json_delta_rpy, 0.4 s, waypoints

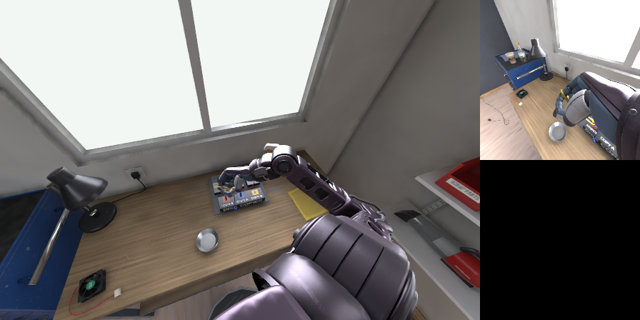R 344 -174 424, -9 70 -71, 99 12 0, 0, tips 14 36 91, 16 43 92, 6 38 53, -8 36 47, -18 35 43. Base. Head -39 46. Camera 113 -54 834, 54 -43 -72, -62 -78 0

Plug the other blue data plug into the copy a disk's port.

{"arm": {"position": {"x": -0.3, "y": 0.2, "z": 0.5}, "rotation": {"roll": 0.0, "pitch": -0.1, "yaw": 0.0}, "thumb": {"thumb_x": 4.0, "thumb_y": 17.7, "thumb_z": -12.2}, "index": {"index_x": 3.7, "index_y": -16.0, "index_z": -12.6}, "ring": {"ring_x": -0.1, "ring_y": 0.2, "ring_z": -0.1}, "little": {"little_x": 0.5, "little_y": -0.8, "little_z": 0.7}}, "base": {"forward": -0.1, "left": 0.0, "turn_left": 0.0}}
